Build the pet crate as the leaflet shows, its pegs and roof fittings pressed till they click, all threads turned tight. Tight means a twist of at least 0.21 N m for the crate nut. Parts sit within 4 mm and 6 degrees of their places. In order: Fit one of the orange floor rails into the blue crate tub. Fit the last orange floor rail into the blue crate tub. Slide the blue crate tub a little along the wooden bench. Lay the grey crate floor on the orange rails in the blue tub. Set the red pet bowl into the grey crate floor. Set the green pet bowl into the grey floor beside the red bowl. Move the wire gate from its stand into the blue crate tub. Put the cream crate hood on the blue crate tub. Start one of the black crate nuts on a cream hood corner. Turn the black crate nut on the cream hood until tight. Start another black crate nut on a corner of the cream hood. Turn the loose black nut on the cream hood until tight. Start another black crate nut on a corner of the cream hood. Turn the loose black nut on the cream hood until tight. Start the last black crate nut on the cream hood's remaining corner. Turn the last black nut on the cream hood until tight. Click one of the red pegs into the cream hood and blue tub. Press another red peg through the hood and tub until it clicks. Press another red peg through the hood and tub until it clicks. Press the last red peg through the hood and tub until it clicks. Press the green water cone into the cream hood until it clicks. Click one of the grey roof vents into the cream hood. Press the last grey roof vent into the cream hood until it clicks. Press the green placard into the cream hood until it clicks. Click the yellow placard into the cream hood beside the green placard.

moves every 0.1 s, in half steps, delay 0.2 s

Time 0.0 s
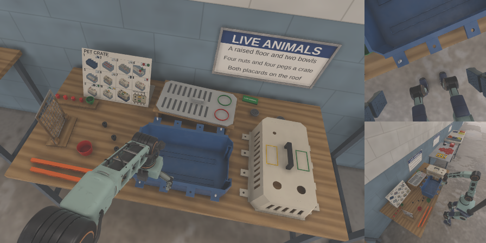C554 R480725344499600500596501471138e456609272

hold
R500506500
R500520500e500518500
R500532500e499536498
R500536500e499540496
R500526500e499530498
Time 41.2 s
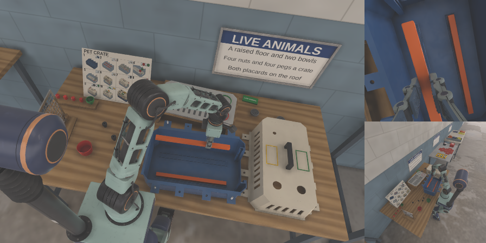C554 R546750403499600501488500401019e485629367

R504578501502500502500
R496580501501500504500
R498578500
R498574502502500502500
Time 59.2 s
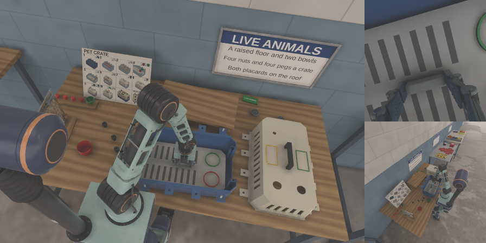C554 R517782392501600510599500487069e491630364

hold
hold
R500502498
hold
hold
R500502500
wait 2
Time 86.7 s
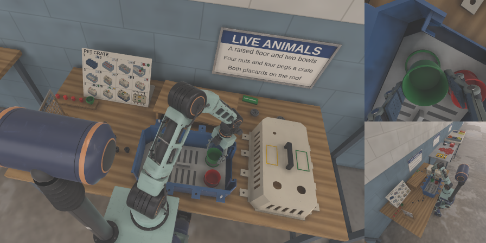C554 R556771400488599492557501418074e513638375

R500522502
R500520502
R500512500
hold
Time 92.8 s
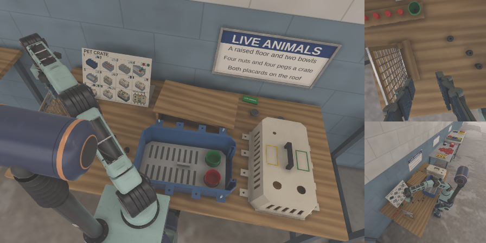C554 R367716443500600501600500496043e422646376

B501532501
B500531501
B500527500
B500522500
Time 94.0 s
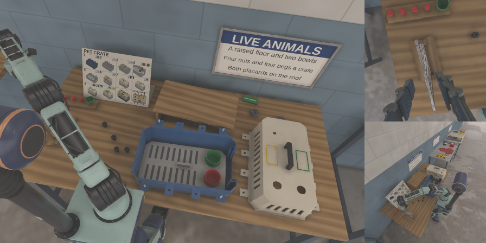C554 R343716447500600501600500496043e400646380

R498534490500502500500
R496546487498502502500
R496552489498502502500
R499550492
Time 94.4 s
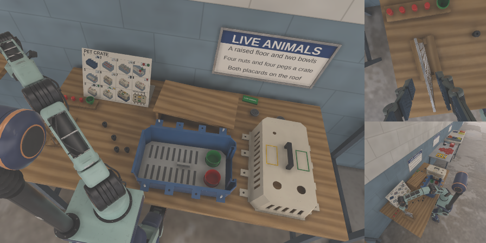C554 R342721446500600500600500495043e400645379

R499546496
R500534500
R500524500
R500512500
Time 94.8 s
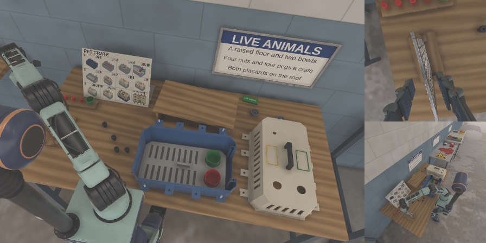C554 R342731444499600500600501495043e400646380

hold
R500500500
hold
R498500500500500500460
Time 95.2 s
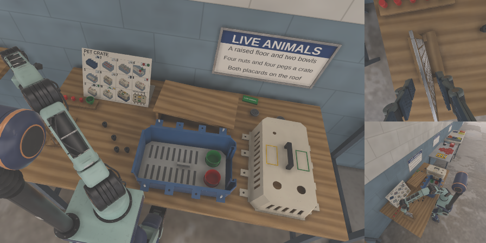C554 R342734444499600500600501495043e400646380

R498500500500500500460
R500500500500500500460
hold
hold
hold
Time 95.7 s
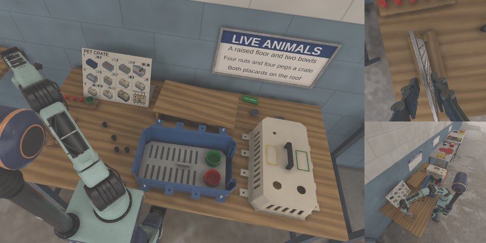C554 R342734444499600500600501495012e400646380

hold
hold
hold
hold
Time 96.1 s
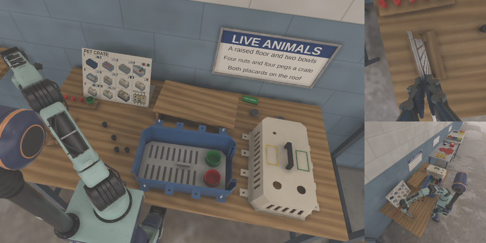C554 R342734444500600500600500494005e399646380

R500478500
R500454500
R500436500
R504432499
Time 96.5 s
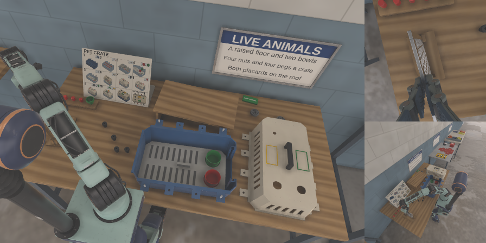C554 R342731444500600500600500495005e400645379

R512432500
R528434499
R557442500500502500500
R583444499
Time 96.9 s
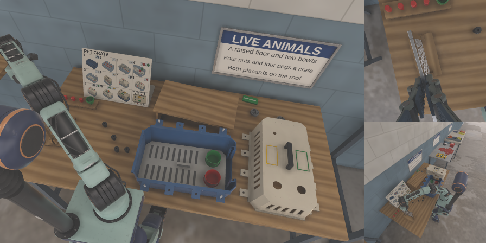C554 R344717444499600500600501495005e403642378

R597450498
R601458496
R603466495
R605468495500502498500
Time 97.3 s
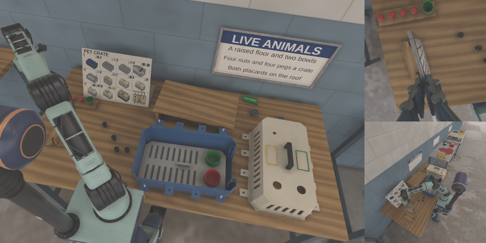C554 R362705444498600500600502494005e416631371

R607470497
R607474495
R606476493
R606476493
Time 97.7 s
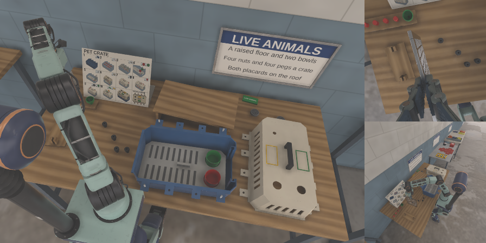C554 R385699443499600500600501493005e427623363

R608476492
R608478490500502498500
R606480489
R606482489
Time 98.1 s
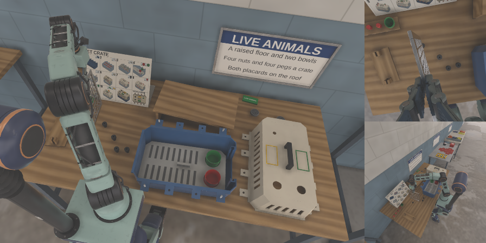C554 R409694441499600500600501493005e436619356

R608482488
R605484487498502500500
R605486483
R608486480
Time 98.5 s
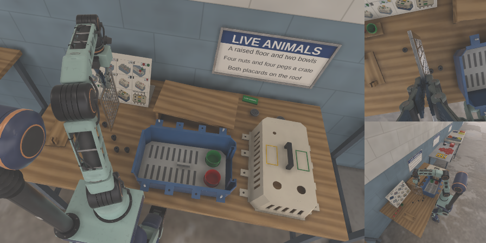C554 R433690439499600500600501492005e442617351

R608486478
R604490479
R606492477500502498500
R605492473
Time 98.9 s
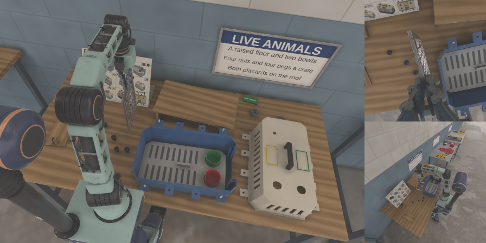C554 R457688435498600500600502492005e446616347

R604494469
R604496467
R603498463
R601500461500502498500
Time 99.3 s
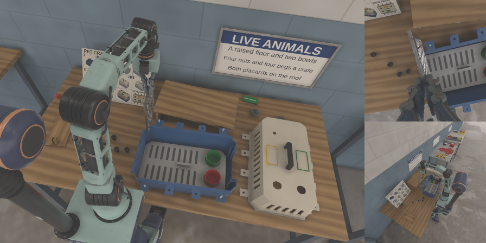C554 R480687429498600500600502491005e450616347

R600502459
R598502460
R600504455
R597506454
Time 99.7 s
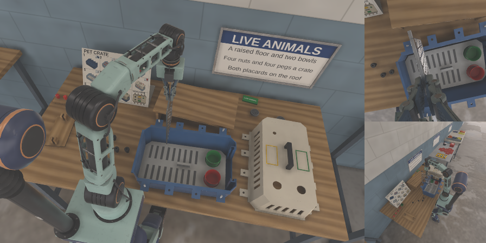C554 R503687420499600500600501490005e454617348

R597508452498502498500
R597510450
R595510450
R596510448e536516528
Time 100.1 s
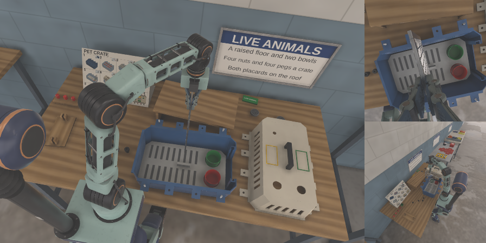C554 R524689410498600500599502489005e460619352

R597512450
R593512452500502498500
R593514450
R593514450
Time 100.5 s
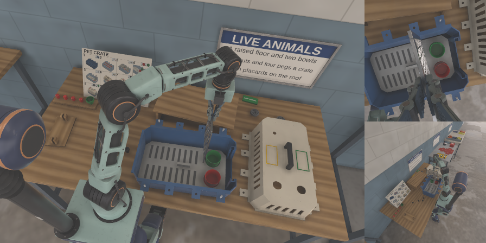C554 R546692399499600500599501489005e470623358

R591514453
R584514458
R563510468
R543508478
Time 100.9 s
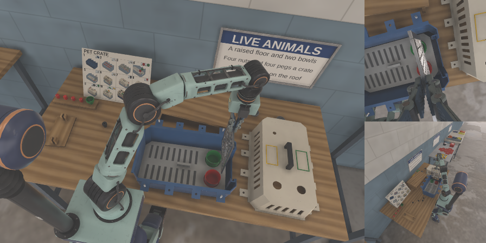C554 R566695388499600500599501488005e485630361

R519502490
hold
hold
hold
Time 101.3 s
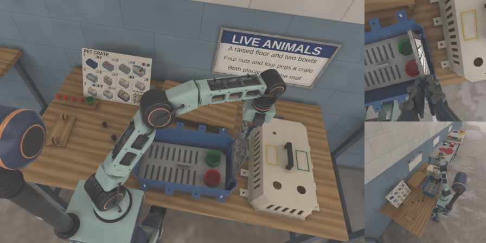C554 R574697384499600500599501488005e490633361

R502500489506502499500
R503504481512502498500
R503510481512502500500
R500516490508500501500
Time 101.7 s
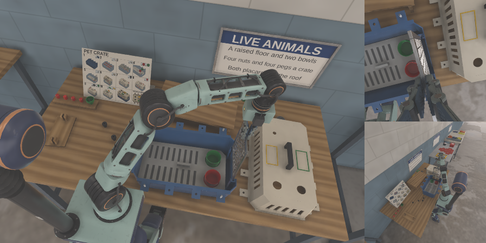C554 R575697383500600503599500488005e489631359

R502522498502500500500
R500522500
R499514494
R499504492
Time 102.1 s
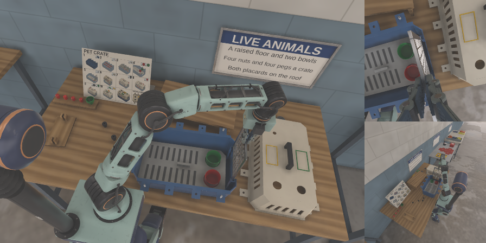C554 R575701381500600508599501487005e488630358

R500500500496500501500
R500506512490500502500
R502512520484500503500
R502514520486500503500
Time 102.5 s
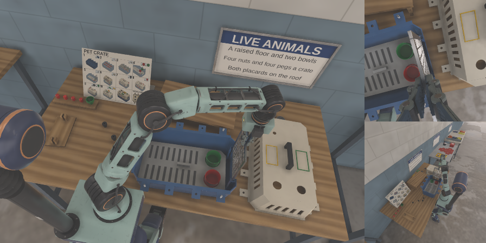C554 R575703381500600507599501487005e489631359

R502508512
R500502502496500501500
hold
hold
